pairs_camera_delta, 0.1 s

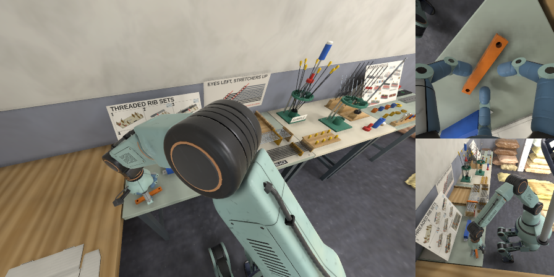R -253 231 588, 0 71 71, -57 -58 58, 39, tips 0 -28 133, 24 14 132, -24 14 132. Base. Head -18 45. Camera 586, 0 -71 -71

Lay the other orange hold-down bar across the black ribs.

position x=+0 y=+8 z=+8 rotation rx=+0.1 ry=-0.1 rz=+0.0 grip=+1 thumb thumb_x=+0 thumb_y=+0 thumb_z=+0 index index_x=+0 index_y=+0 index_z=+0 middle middle_x=+0 middle_y=+0 middle_z=+0 | head pan=+0.1 tilt=+0.0
